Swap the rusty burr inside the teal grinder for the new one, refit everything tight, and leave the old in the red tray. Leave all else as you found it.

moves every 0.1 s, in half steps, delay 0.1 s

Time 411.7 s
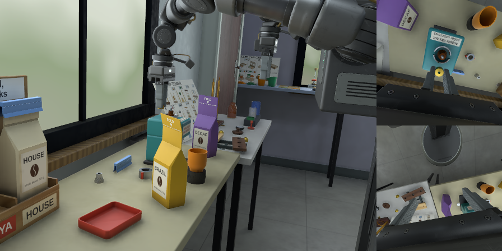C512 R565516540500600500469500405110e561435601 L480545525501600500470500404020e506460472

L502524499
hold
L500504500
hold
hold
L500500500
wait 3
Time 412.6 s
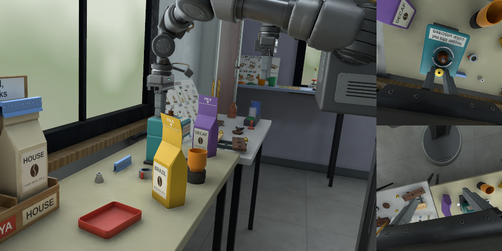C512 R565516540500600500469500405110e561435601 L480550525500600500470500405020e506464472

L500500500500500500512
hold
hold
hold
L500492500
L500474500
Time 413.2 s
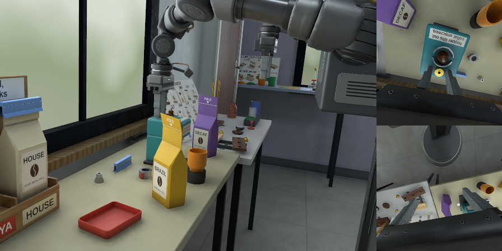C512 R565516540500600500469500405110e561435601 L480550525500600500470500405032e506464472

L508458498
L523454494
L539468489e502460475
L544490486e499470474
L540512486e495490480
